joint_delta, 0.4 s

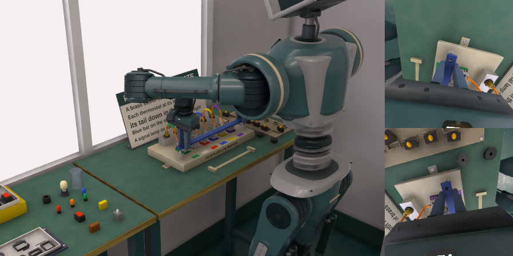R joints 63 47 -79 112 -110 88 -26, 401 -183 77, 0 0 -100, -100 0 0, 21. L joints 88 37 -110 110 -99 71 -16, 402 138 77, 0 1 -100, 100 0 0, 21. Torso joints 493. Base. Camera -692 1211 849, 64 -65 -42, -71 -70 0

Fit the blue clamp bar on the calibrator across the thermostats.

R490498494493488488498491 L489497495492491491501490
